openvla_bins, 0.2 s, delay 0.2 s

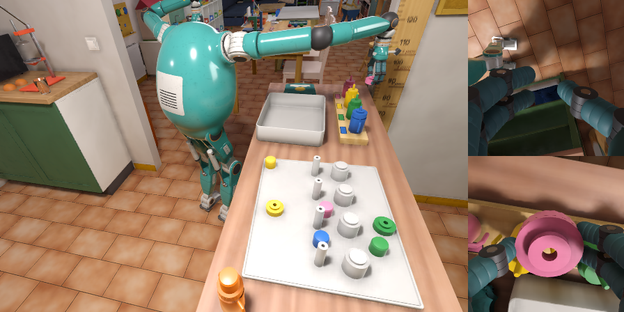R 636 -354 1160, 7 79 61, -2 61 -79, 47, tips 0 -31 144, 12 33 146, -12 33 146. L -219 -750 1621, 6 80 60, 56 -52 64, 19, tips 0 19 145, 12 -17 147, -12 -17 147. Base. Camera 1475, -6 -79 -61

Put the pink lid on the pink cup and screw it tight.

123 113 147 124 79 90 64 128 128 128 128 128 128 128 128 128 128 128 128 128 128 128 37 128 128 128 128 128 128 128 128 128 128 128 128
